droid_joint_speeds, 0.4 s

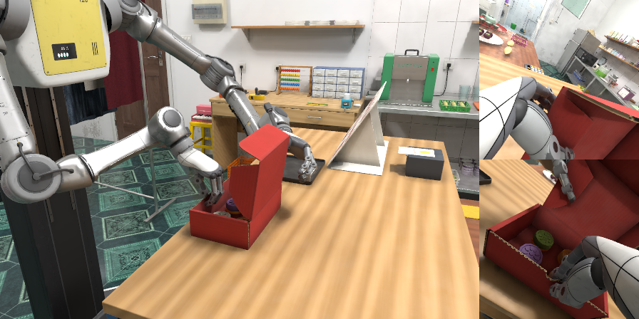R joints 21 11 -64 103 -12 -87 70, 495 31 911, 0 0 -100, 100 1 0, 0, tips 17 43 134, 23 57 135, 6 57 135, -11 57 131. L joints 37 44 -66 76 -6 12 136, 689 106 998, -3 -91 -42, -100 1 4, 64, tips 12 -10 134, 25 -90 136, 6 -90 135, -11 -91 131. Torso joints 914. Base. Camera 943 -759 1366, -38 85 -35, 91 41 -1

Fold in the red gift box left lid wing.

[0.00, 0.00, 0.00, 0.02, 0.00, -0.02, -0.01, 1.00, -0.003, -0.050, 0.027, 0.004, 0.026, 0.012, 0.001, 0.015, 0.007, 0.000, 0.004, 0.002, -0.22, 0.22, 0.11, 0.31, -0.03, -0.02, -0.05, 0.42, 0.000, 0.000, 0.000, 0.000, 0.000, 0.000, 0.000, 0.000, 0.000, 0.000, 0.000, 0.000, 0.000, 0.000, 0.000, 0.000]
